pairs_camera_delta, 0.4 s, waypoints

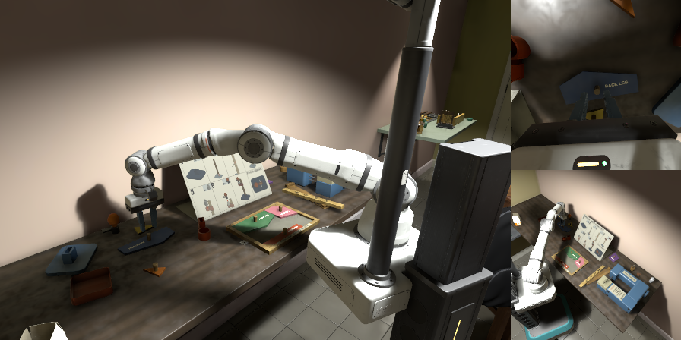R -360 187 1050, -1 93 36, -74 24 -63, 30. Base. Camera 618, 1 -93 -36

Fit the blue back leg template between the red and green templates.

position x=-4 y=+38 z=+14 rotation rx=+0.0 ry=-1.1 rz=-0.1 | base forward=+0 left=+0 turn_left=+0.0
